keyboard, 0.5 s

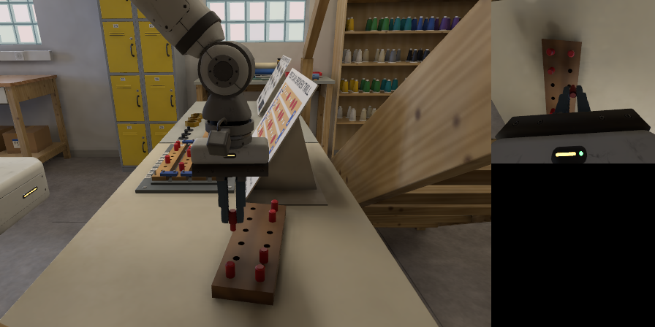R -23 260 469, 1 100 0, -100 1 2, 13. Camera 348, 0 35 94, 100 1 0

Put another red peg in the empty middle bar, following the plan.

> a22 r8 w116 x13
